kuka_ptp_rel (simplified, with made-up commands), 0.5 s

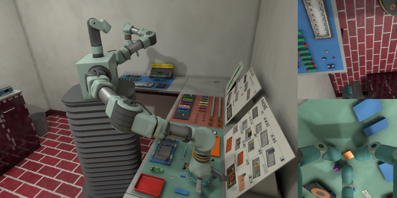R joints 87 67 -111 71 -105 80 -27, 470 -559 809, 0 0 -100, -99 -13 0, 22, tips 0 -19 133, 17 9 132, -17 10 133. L joints 109 23 63 108 21 128 87, 164 587 1123, 0 0 -100, 0 -100 0, 142, tips 0 82 147, 71 -41 147, -71 -41 147. Torso joints 346. Base. Camera 281 -1075 1450, 2 91 -42, 100 -4 -6

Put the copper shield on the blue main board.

R: PTP_REL {A1 -0.40, A2 -0.07, A3 0.04, A4 0.11, A5 0.08, A6 -0.46, A7 0.36}
